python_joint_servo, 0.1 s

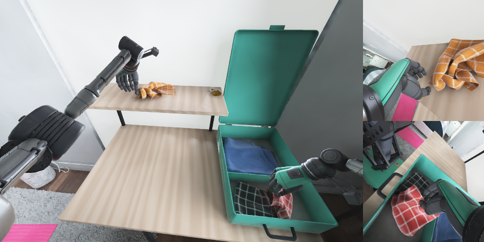R joints 53 73 -79 89 114 -60 -90, 382 -351 113, -1 -11 -99, -1 99 -11, 0, tips 16 45 121, 20 60 125, 4 57 124, -12 54 122, -28 56 109. L joints 73 23 -43 59 18 -95 60, 668 297 382, 1 1 -100, -68 -74 -2, 35, tips 15 -22 124, 21 -72 125, 4 -72 125, -12 -73 122, -28 -75 109. Torso joints 366. Base. Head 6 37. Camera 98 9 676, 77 8 -63, 11 -99 0
right.servo_j([0.932, 1.274, -1.378, 1.546, 1.987, -1.050, -1.566])
right.gripper.move(0.000)
right.move_thumb(0.016, 0.045, 0.121)
right.move_index(0.020, 0.060, 0.125)
right.move_middle(0.004, 0.057, 0.124)
right.move_ring(-0.012, 0.054, 0.122)
right.move_little(-0.028, 0.056, 0.109)
left.servo_j([1.281, 0.407, -0.745, 1.037, 0.306, -1.666, 1.044])
left.gripper.move(0.035)
left.move_thumb(0.015, -0.022, 0.124)
left.move_index(0.021, -0.072, 0.125)
left.move_middle(0.004, -0.072, 0.125)
left.move_ring(-0.012, -0.073, 0.122)
left.move_little(-0.028, -0.075, 0.109)
torso.move(0.366)
base.move(0.000, 0.000, 0.000)
head.move(0.107, 0.653)

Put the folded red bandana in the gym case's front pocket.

right.servo_j([0.901, 1.230, -1.379, 1.531, 2.003, -1.014, -1.571])
right.move_thumb(0.018, 0.065, 0.111)
right.move_index(0.020, 0.045, 0.120)
right.move_middle(0.004, 0.053, 0.122)
right.move_ring(-0.012, 0.055, 0.122)
right.move_little(-0.028, 0.057, 0.110)
left.servo_j([1.282, 0.406, -0.745, 1.035, 0.306, -1.665, 1.044])
left.move_index(0.021, -0.071, 0.125)
head.move(0.108, 0.655)
